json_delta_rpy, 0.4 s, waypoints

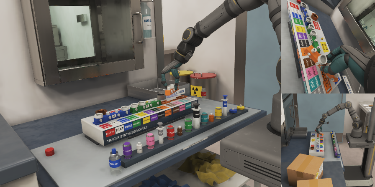R 534 -5 913, -8 -4 -100, 85 52 -9, 14, tips 13 21 105, 19 48 106, 5 48 105. Base. Camera -170 691 1145, 77 -59 -25, -62 -78 -7

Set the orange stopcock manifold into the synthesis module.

{"arm": {"position": {"x": 10.7, "y": -17.9, "z": -0.6}, "rotation": {"roll": -0.3, "pitch": -0.1, "yaw": -19.6}, "grip": 0.00, "thumb": {"thumb_x": 1.4, "thumb_y": 24.0, "thumb_z": -8.0}, "index": {"index_x": -1.8, "index_y": -11.6, "index_z": -5.1}, "middle": {"middle_x": -0.6, "middle_y": -12.5, "middle_z": -6.4}}, "base": {"forward": -0.1, "left": 0.1, "turn_left": 0.0}}
